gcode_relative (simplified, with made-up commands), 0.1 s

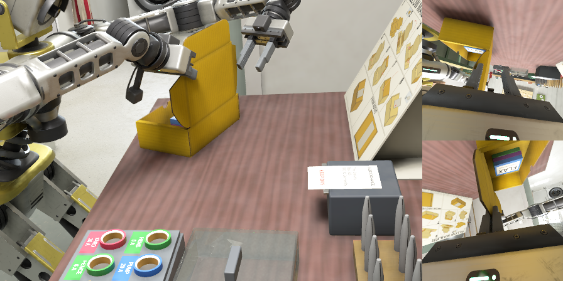R 426 -55 999, 24 79 -57, -96 29 0, 2. L 508 155 946, -30 -76 -57, 93 -37 0, 42. Base. Camera 793 -1135 1377, -27 86 -42, 96 25 -9

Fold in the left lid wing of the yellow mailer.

T1 G91 G1 X0.0 Y0.0 Z0.0 A0.0 B0.0 C0.0 S0.0
T2 G91 G1 X-8.2 Y-6.2 Z-0.5 A0.0 B0.0 C0.0 S41.7
